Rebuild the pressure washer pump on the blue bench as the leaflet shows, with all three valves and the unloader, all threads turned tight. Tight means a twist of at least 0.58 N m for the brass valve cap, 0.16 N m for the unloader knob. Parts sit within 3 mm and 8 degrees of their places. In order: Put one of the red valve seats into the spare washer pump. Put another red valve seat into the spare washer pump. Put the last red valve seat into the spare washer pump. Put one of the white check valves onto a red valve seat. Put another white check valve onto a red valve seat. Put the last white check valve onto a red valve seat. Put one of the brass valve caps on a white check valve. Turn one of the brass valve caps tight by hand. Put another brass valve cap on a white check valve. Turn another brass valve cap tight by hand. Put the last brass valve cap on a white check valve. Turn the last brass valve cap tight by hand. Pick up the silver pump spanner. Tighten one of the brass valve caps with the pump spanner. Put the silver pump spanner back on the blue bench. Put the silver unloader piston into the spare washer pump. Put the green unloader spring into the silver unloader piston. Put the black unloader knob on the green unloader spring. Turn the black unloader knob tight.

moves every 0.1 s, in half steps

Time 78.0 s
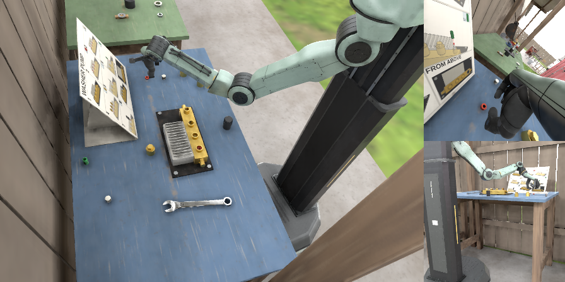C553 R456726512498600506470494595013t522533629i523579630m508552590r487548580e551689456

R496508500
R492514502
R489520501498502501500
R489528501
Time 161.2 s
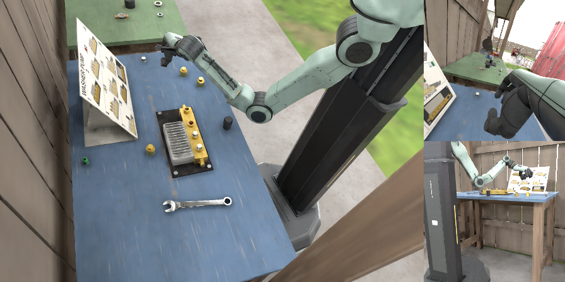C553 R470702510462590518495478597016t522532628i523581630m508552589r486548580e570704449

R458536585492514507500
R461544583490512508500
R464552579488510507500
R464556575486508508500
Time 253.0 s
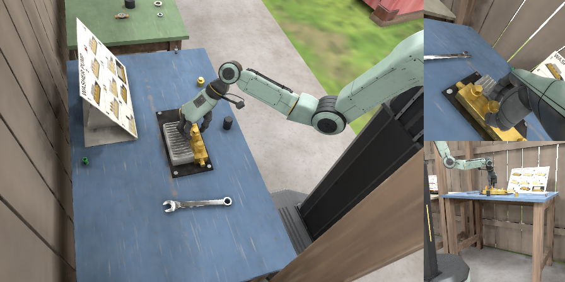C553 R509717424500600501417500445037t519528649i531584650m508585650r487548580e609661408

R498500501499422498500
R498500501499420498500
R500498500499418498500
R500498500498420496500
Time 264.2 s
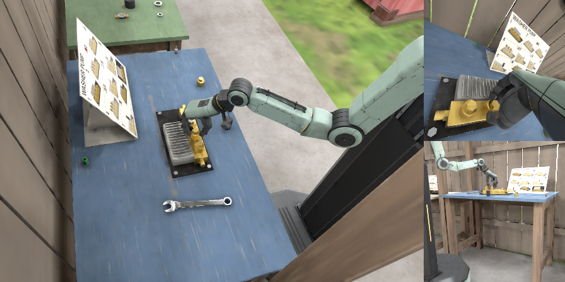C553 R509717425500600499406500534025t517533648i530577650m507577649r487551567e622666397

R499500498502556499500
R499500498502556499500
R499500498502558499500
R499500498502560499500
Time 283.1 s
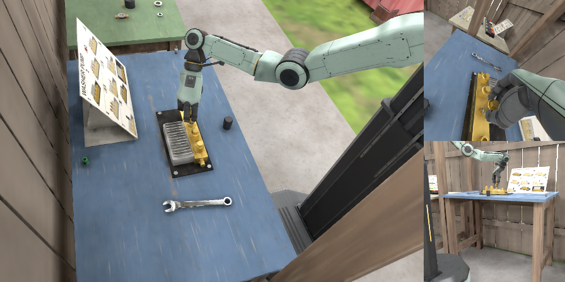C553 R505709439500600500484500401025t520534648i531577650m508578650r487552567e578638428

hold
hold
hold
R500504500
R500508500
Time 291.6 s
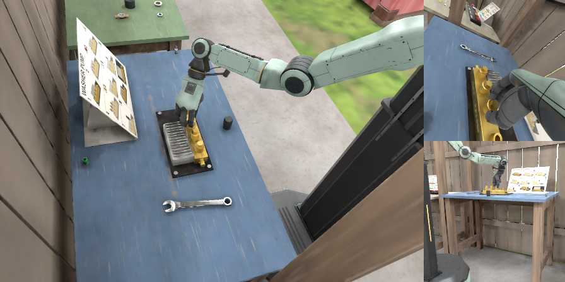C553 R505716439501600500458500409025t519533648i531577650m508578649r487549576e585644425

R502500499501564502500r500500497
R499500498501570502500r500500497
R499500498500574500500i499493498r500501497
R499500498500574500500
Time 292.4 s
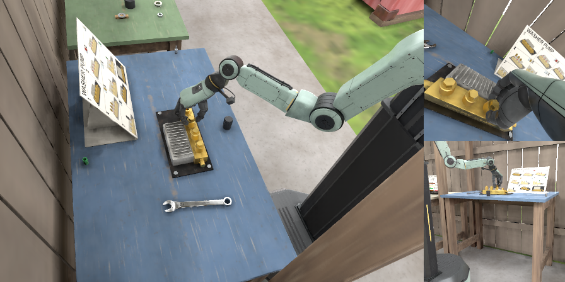C553 R505717439501600499401500485025t519533648i531577650m507577649r487550569e611662408

R499500498503556501500
R500500500500554500500
R498500501500554500500
R497500499502556499500
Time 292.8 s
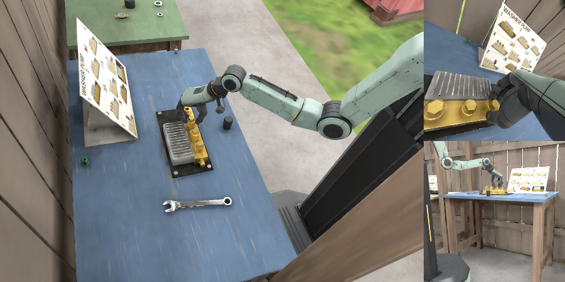C553 R505717439500600499406501533025t519533648i531577650m507577649r487551568e615663403

R499500498502556499500
R499500498502554499500
R497500499502556499500
R497500499502558499500
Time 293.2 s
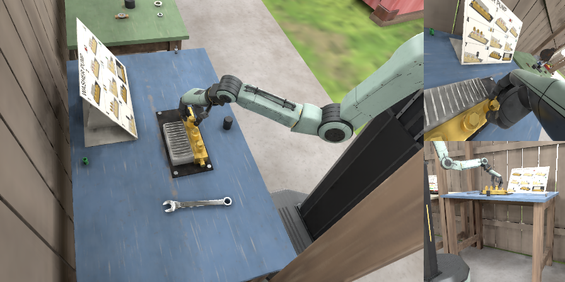C553 R505717439500600499428501569025t518533648i531577650m507577649r487551568e613663400

R500500500502560499500
R498500501502562499500
R497500499501566497500
R497500499501570497500
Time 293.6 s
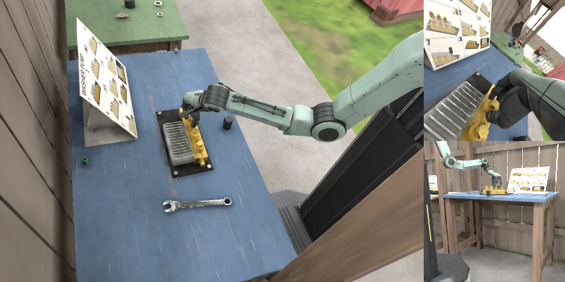C553 R505717439499600499468500595025t518533648i531577650m507577649r487551568e604661398

R498500501501574497500
R498500501501578497500
R498500501500580496500
R498498501498572496500
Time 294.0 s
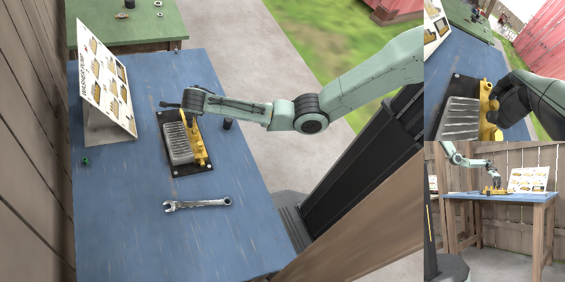C553 R505717439499600500526500597025t518533648i531577650m507577649r487551568e587652398

R498498501499564498500t504513497m501496499r500501499
R500500500499560498500
R500498500499552498500
R498498501498528496500
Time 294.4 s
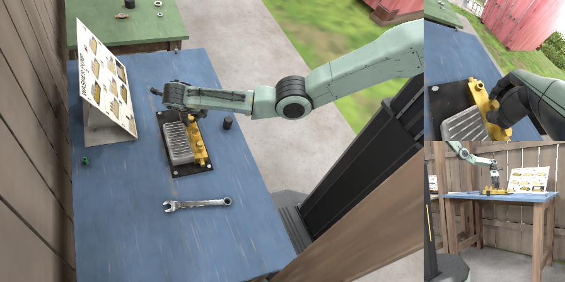C553 R505717439499600500565501576025t519533648i531577650m508577649r487552567e572640401

R498498501498508496500
hold
hold
R500500500500496500500t503508498i499495499m500497499
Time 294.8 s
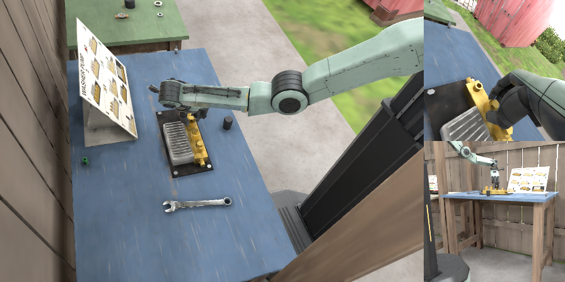C553 R505717439500600500568500573025t519533648i531577650m508577650r487552567e569638402

R500500500500492500500t501502500i500499500m500499500
R500498500500492500500t500499500i500501500m500501500
R498500501500488500500
R498500501500468500500i500501500m500501500
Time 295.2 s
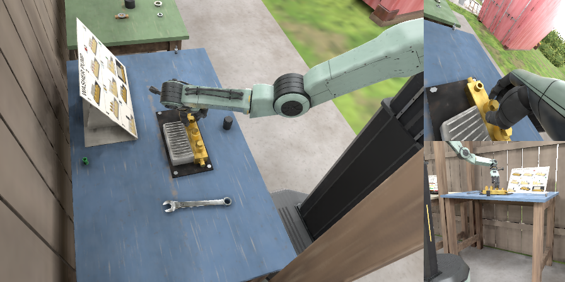C553 R505716439500600500563500578028t519531649i531578650m508579650r487552567e572640401

R500500500500448500500t500499500i500501500m500501500
R504500498500438500500t500496500i500504500m500504500
R502500499500430500500t500495500i500506500m500505500r500498505
R502502499500422500500t500497500r500497507
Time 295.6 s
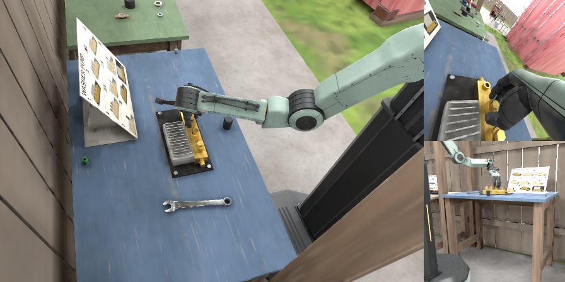C553 R505716439501600499522500598035t519528649i531582650m508583650r487551568e587652398

R501502502501420502500t501500500r500498509
R501502502501424502500r500499507
R502502499501428502500i499500500r500500505
R502500499499432503500
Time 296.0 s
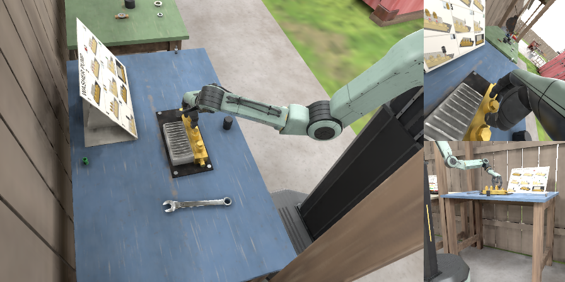C553 R505716439501600500465500593038t519528649i531584650m508585650r487549578e604660398

R500500500498436501500r500500502
R500502500498440501500
R500502500499442503500
R501502502499442503500
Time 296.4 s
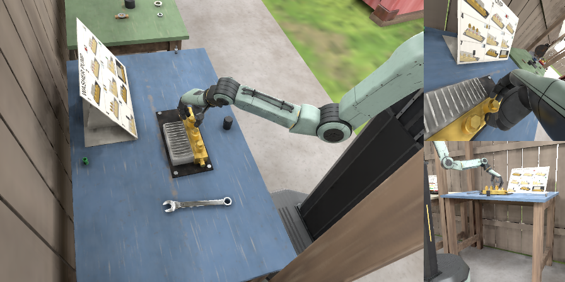C553 R505717439501600500430501571037t519528649i530584650m508585650r487549580e613663400

R501500502498444501500
R500500500498444501500
R500502500498444501500
R500502500498444501500
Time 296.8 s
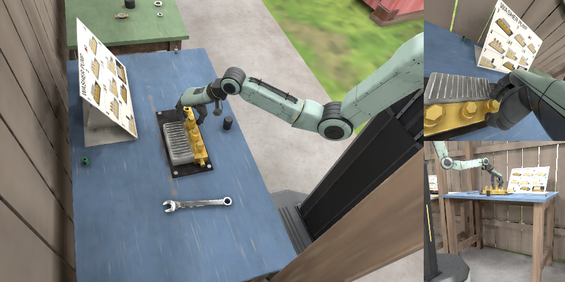C553 R505716439500600501404500529037t519528649i530584650m508585650r487549580e615663403

R500500500498444501500
R498500501498444501500
R500500500499442498500
R500500500499440498500
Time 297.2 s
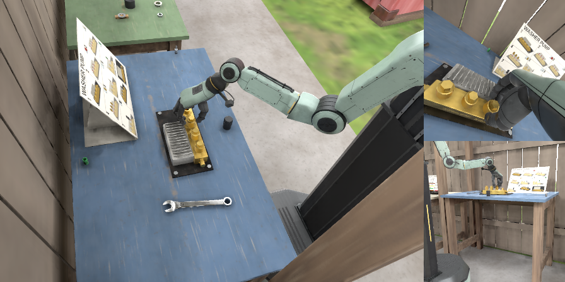C553 R505717439500600501401500486037t519528649i530584650m508585650r487549580e610661408

R499500503497436499500
R501500502497434499500
R500500500497430499500
R500500500499426498500
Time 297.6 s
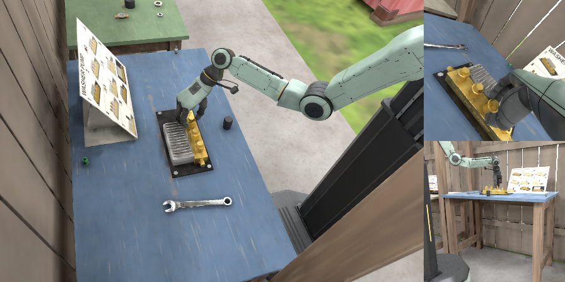C553 R505717439500600501420500439037t519528649i530584650m508585650r487549580e600655417

R500498500499424498500
R500498500499432498500
R500498500499440498500
R500500500499444498500
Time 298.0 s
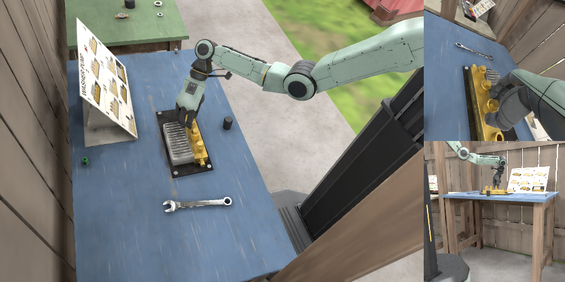C553 R505717439499600501461500408037t519528649i530584650m508585650r487549580e585644426

R499498498499456498500t500503500i500496500m500497500
Rt500505500i500494500m500495500
R502498499499500498500i500494500m500495500
R503498501500508500500t500504500i500494500m500494500
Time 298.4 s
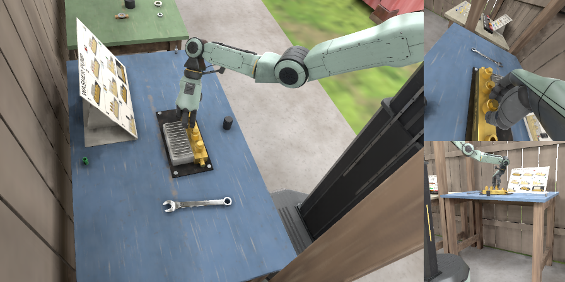C553 R505717439500600500479500402030t519531649i530579650m508580650r487549580e578637429

R503500501500508500500t500499500m500494500
R502500499500508500500t501504499i500497499m500499499r500500499
R500500500500516500500t501509498i500496498m500498498r500500496
R500500500500538500500t502512497i499496498m500497498
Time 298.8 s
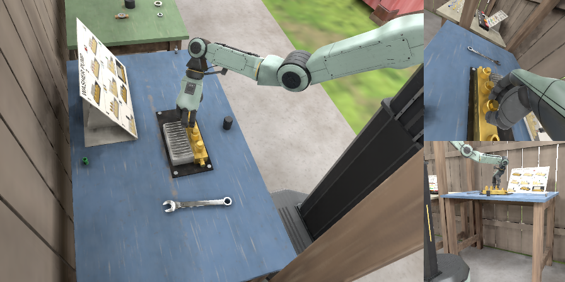C553 R505717439500600500473500404027t519531649i531577650m508578650r487549579e581640427

R500500500500554500500t501509498i499497499m500498499r500500496
R502500499500560500500t501509498i499496499m500497499r500500497
R499500498500566500500t502510498i499494499r500500497
R499500498501572502500t502511497m499495498r500500497
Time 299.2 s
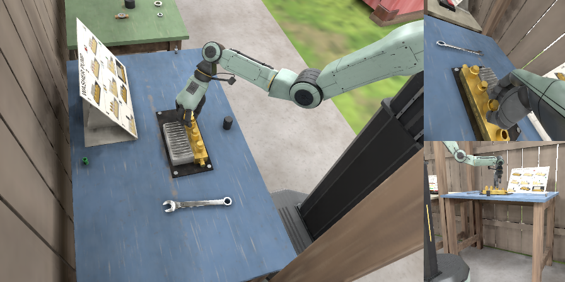C553 R505717439501600500432500427026t518533648i531577650m508578649r487549574e594652421

R499500498501576502500i499494498r500501497
R500500500501572502500m500496499r500501497
R499500498502566499500m500497499r500501497
R499498498502566499500
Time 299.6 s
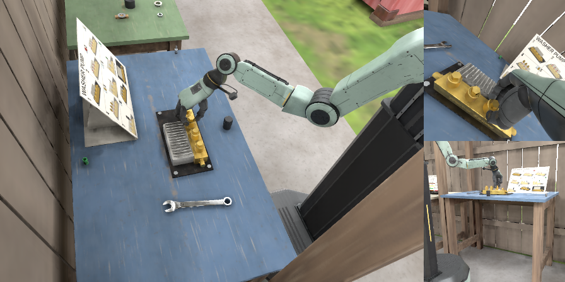C553 R505717439500600499406500467025t519533648i531577650m508577649r487550570e607660411

R499498498501562502500t503511498r500501498
R499498498501556502500
R499498498503554501500
R499500498503556501500
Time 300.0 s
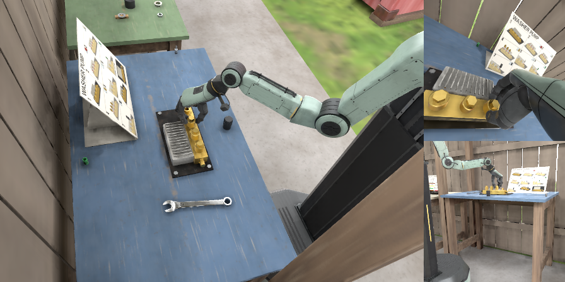C553 R505717439500600499402500518025t519533648i531577650m508577649r487551568e614663404

R497500499502556499500
R497498499502554499500
R497498499502554499500
R497500499502556499500
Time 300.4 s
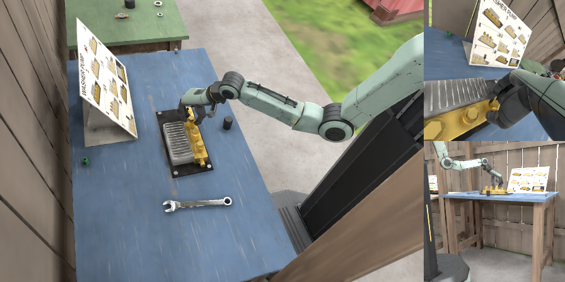C553 R505717439500600499417500556025t519533648i531577650m508577649r487551568e615664400

R498500501502558499500
R498498501502560499500
R497500499502560499500
R497500499502564499500
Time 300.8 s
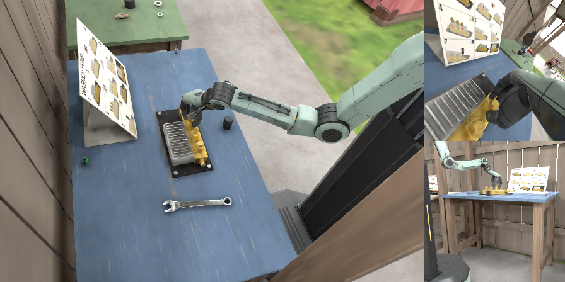C553 R505717439499600500450500587025t519533648i531577649m508577649r487551568e609662399

R497498499501570497500
R497500499501572497500
R498500501501576497500
R498498501499578498500
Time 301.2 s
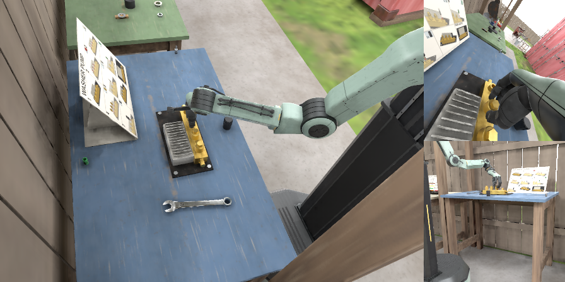C553 R505717439499600500503500600025t519533648i531577649m508577649r487551568e594656398

R498498501499576498500
R498498501501570497500
R498498501500562496500
R498498501498558496500
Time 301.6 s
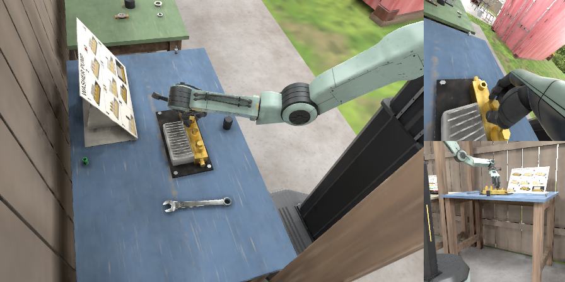C553 R505717439499600500549500587025t518533648i531577649m508577649r487551568e577644400

R498498501499540498500
R500498500499516498500
R500498500499504498500
Rr500501499
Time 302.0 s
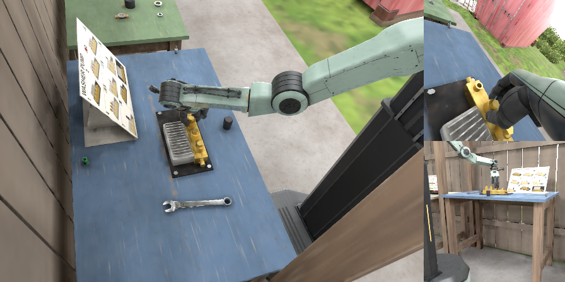C553 R505717439499600500568500573025t518533648i531577649m508577649r487551568e570638402

Rt503507498i499496499m501499500
hold
R500498500500496500500t501503500i500498500m500499500
R500498500500494500500t499500500i501500500m499500500r500499501
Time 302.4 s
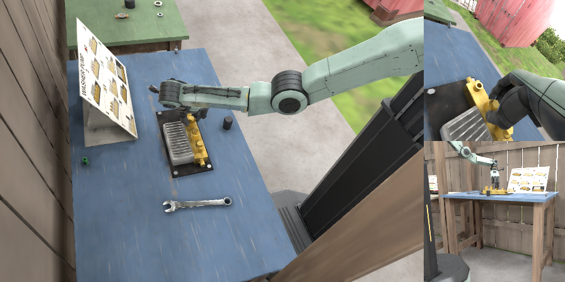C553 R505717439500600500567500574026t519533648i531578650m508578649r487552567e570638402

R500498500500492500500i500501500
R500500500500492500500t500499500m500501500
R500502500500476500500i499501500
R500500500500454500500t500498500i500502500m500502500
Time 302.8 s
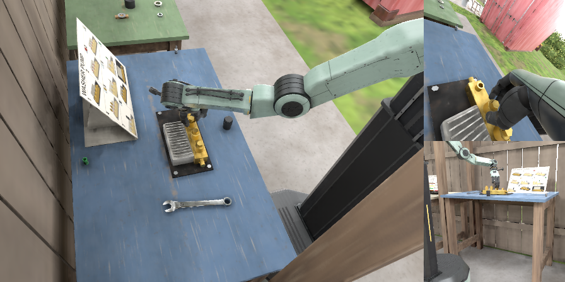C553 R505717439500600500559500581029t518531649i531579650m508579650r487551568e573642401

R502500499500440500500t500497500i500503500m500504499
R502500499501434502500
R503502501501428502500i500502500m500502500r500499502
R501502502500422500500t501499500i500502500m500501501r500499506
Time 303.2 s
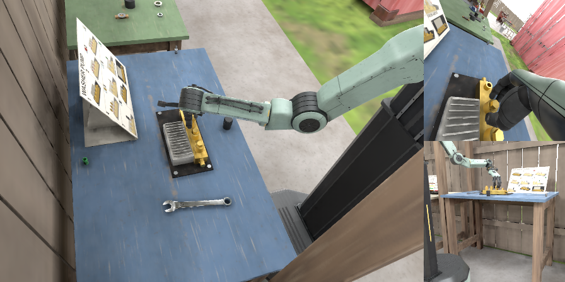C553 R505717439500600500513500599035t518528649i531582650m508583649r487551568e590654398

R501500502500422500500i500502500r500499506
R500500500501426502500r500499507
R502502499499430503500r500499506
R502502499499434503500m501501500
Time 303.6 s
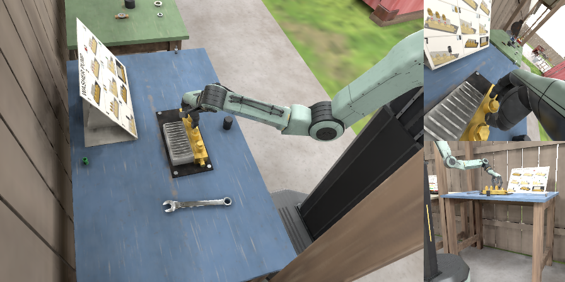C553 R505717439501600500458501591037t519528649i531584650m508584650r487549577e606661398

R500500500499438503500
R500500500499440503500r500500501
R501502502498442501500
R501502502500444500500
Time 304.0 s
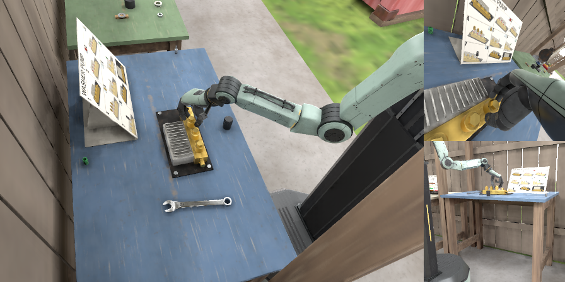C553 R505717439501600500425500566037t519528649i531584650m509585650r487549579e614663400

R500500500499444503500
R500500500498444501500
R498500501498444501500
R498500501498444501500
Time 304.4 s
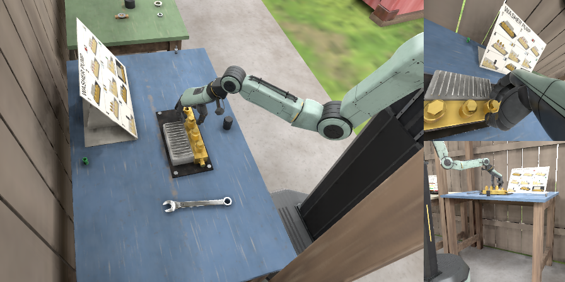C553 R505717439500600501403500523037t519528649i531584650m509585650r487549579e614663403

R500502500498444501500
R500502500497444499500
R500500500497440499500
R501500502497436499500
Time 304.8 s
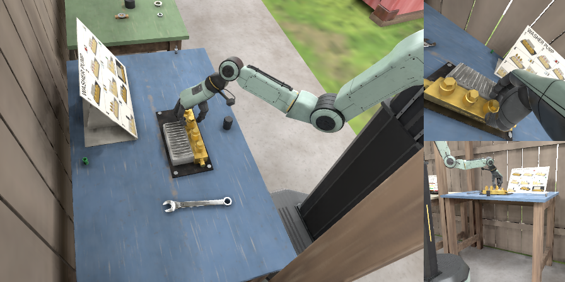C553 R505717439500600501401500485037t519528649i531584650m509585650r487549579e609661409

R501500502499436498500
R500500500499432498500
R500498500497426499500
R500498500497424499500
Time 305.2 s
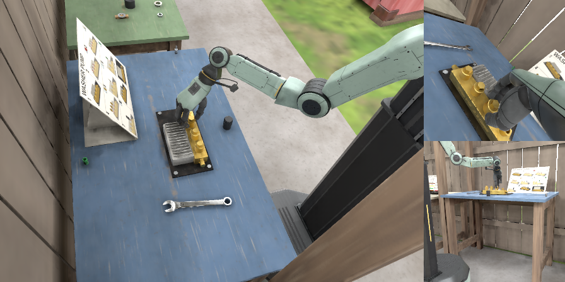C553 R505717439499600501426500433037t519528649i531584650m509585650r487549579e597654419

R500498500499430498500
R500498500499438498500
R500498500499444498500
R499498498499448498500t501501500i500499500m500499500
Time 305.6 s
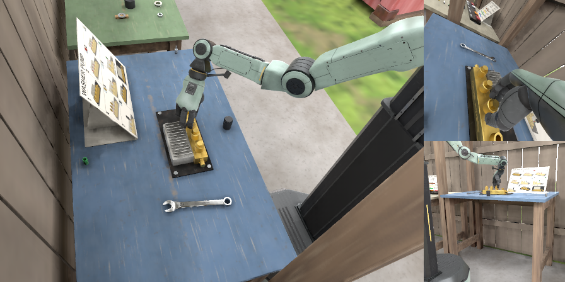C553 R505717439499600500467500406037t519528649i531584650m509585650r487549579e583642427

R499498498499468498500t501504500i500496500m500495500
R500498500499492498500t500505500i500495500
R503500501501506497500i500495500m500495500
R502498499500510500500t500499500i500495500m500495500
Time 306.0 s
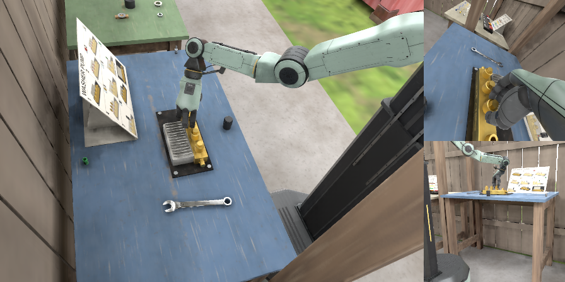C553 R505717439500600500479500402029t519532649i531579650m509580650r487549579e578637429

R502500499500508500500t500501500i500499500m500499500
R500500500500510500500t501506499i499498499m499499499r500500499
R498500501500526500500t501512497i499497499m499497498r500500496
R500500500500546500500t501513497i499495499m500495498
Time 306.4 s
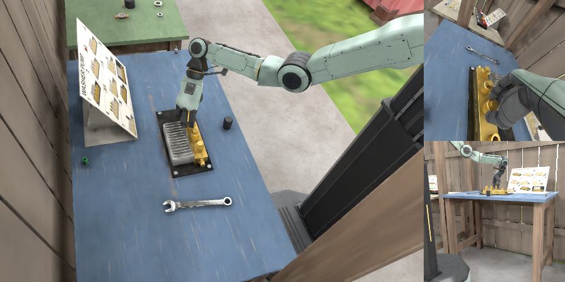C553 R505717439500600500471500404027t519532649i531578650m508578649r487549579e582641427

R502500499500558500500r500500496
R501500497501562502500t502512497i499493498m500495499r500500497
R501500497501570502500r500500497
R501500497500576500500r500501497
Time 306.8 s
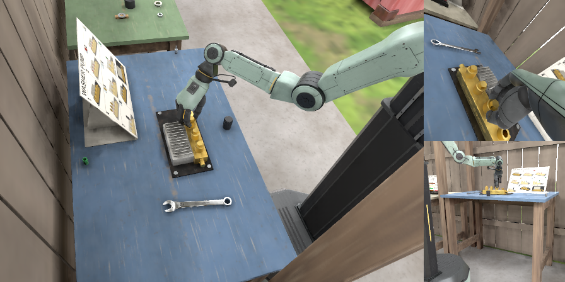C553 R505717439500600500427500432025t518533648i531578650m508577649r487549573e596653419

R499500498500574500500
R499500498501568502500r500501497
R501500497501564502500
R499500498503562501500r500501497
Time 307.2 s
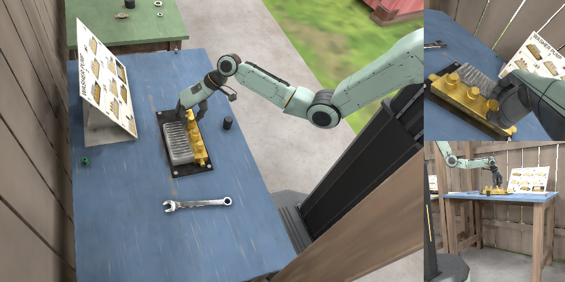C553 R505717439500600499402500478025t518533648i531577650m508577649r487550570e609661410

R499500498502558499500
R499500498500556500500
R499500498501556502500r499501499
R499500498503556501500
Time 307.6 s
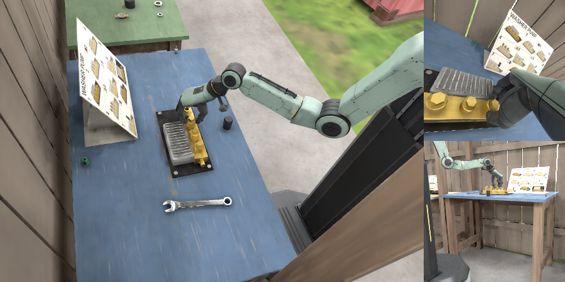C553 R505717439500600499402500522025t518533648i531577650m508576649r486551568e614663404

R499500498502554499500
R499500498502554499500
R497500499502556499500
R497500499502558499500
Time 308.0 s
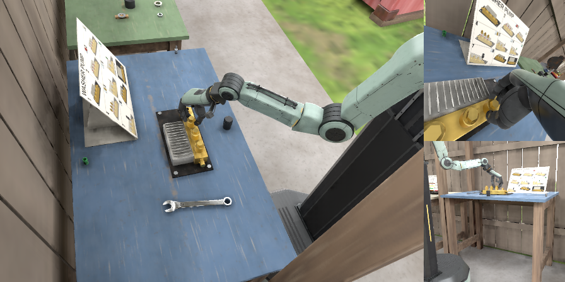C553 R505717439500600499420500560025t518533648i531577650m508576649r486552567e614664400

R497500499502558499500
R497500499502558499500
R497500499501562497500
R497500499499566498500
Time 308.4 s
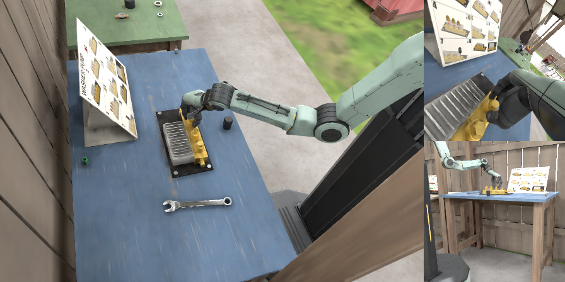C553 R505717439499600500455500589025t518533648i531577650m508576649r486552567e608662398

R497500499499570498500
R497500499501574497500
R497500499501578497500
R497500499501580497500
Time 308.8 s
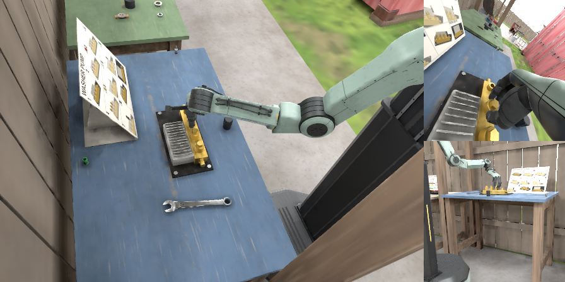C553 R505717439499600500509501600025t518533648i531577650m508577649r486552567e592655398

R498498501501574497500
R498498501501564497500
R498500501499560498500t504513498
R498498501499554498500
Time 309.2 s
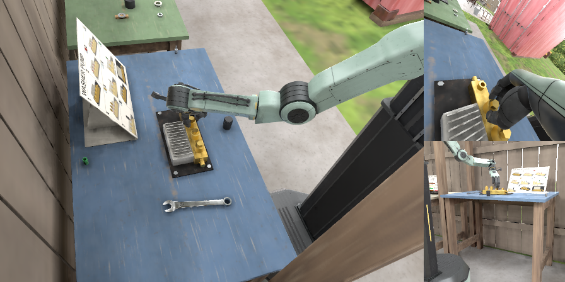C553 R505717439499600501557500582025t518533648i531577650m508577649r486552567e575643400

R498498501499532498500
hold
hold
R500500500500500500500
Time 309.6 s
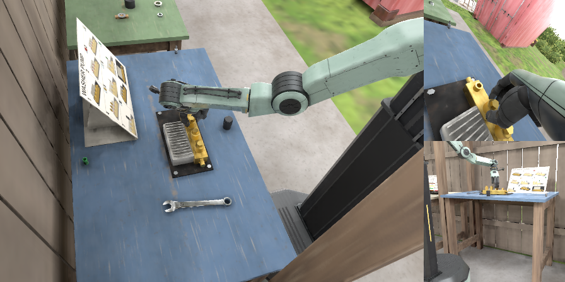C553 R505717439499600500568500573025t518534649i531577650m508577650r486552567e570638402

hold
hold
hold
hold
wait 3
